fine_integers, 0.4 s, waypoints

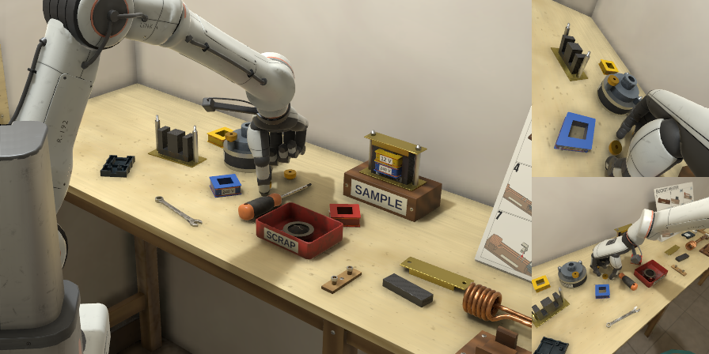R 534 -402 21, 0 0 -100, 98 -20 0, 21, tips 21 37 176, 22 96 178, 9 62 105, -14 57 94, -31 55 84. Base. Camera -1066 -263 799, 90 -8 -43, -8 -100 1
53393,-40211,2130,24282,19875,27,2058,2126,3701,17634,2190,9583,17777,916,6195,10541,-1391,5708,9427,-3058,5535,8433,0,0,0

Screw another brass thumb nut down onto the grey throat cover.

53450,-40170,2140,24279,19875,28,1473,2126,4101,17634,2090,9183,17777,821,6200,10508,-1395,5714,9448,-3035,5534,8434,4,-6,-3
